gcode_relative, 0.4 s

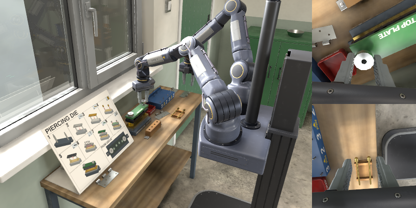R 401 -339 172, 0 0 -100, -100 1 0, 40. L 564 -70 135, 0 0 -100, 55 83 0, 31. Base. Camera -135 1178 862, 39 -79 -46, -89 -45 1

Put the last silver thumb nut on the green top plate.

T2 G91 G1 X-0.1 Y-0.7 Z-7.8 A0.0 B0.0 C0.0 S1.0
